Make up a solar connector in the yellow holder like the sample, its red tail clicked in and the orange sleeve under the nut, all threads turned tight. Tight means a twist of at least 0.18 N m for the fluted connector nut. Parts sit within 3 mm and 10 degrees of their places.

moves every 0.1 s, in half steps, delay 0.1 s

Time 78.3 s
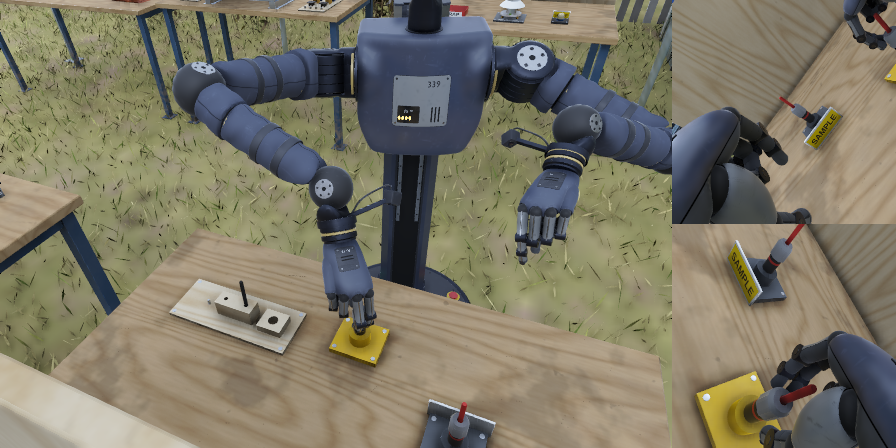C539 R502654379499600501531501405032t515523625i524570625m506570625r490542563l478540556e434579448 L574630388495593464564531570028t515483625i515424625m506457574r490460566l479461559e662621449

R499500498499438498500r500500502l500500502
R501498498500436500500r500499501e484550504
R500500500500434500500r500499501
R500500500500430500500
R500500500500426500500l501499500
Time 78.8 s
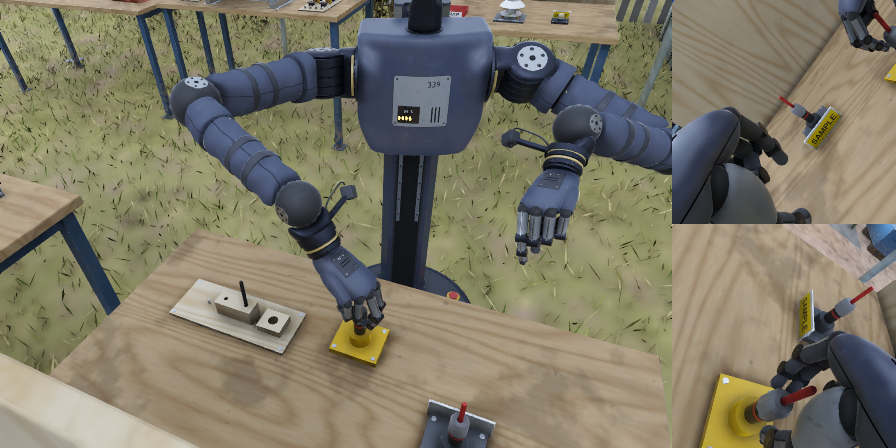C539 R502654379499600500576501435032t515523625i524570625m506570625r490541565l478540559e430588450 L574630388495593464564531570028t515483625i515424625m506457574r490460566l479461559e662621449

R502500501500414500500
R500500500500402500500e556530452
R501500498499392502500
R502500499499384502500
R504502501499380502500e621506436
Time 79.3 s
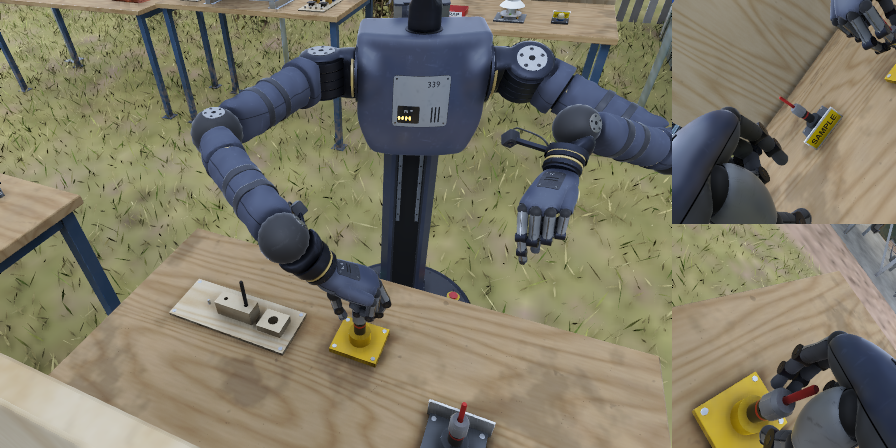C539 R501654379500600500600500508032t515523625i524570625m506570625r490540566l479539559e442598439 L573629388496593464564531570028t515483625i515424625m506457574r490460566l479461559e662621449

R502500501499380502500
R500498500499414502500
R499498502501462502500
R496500501
hold
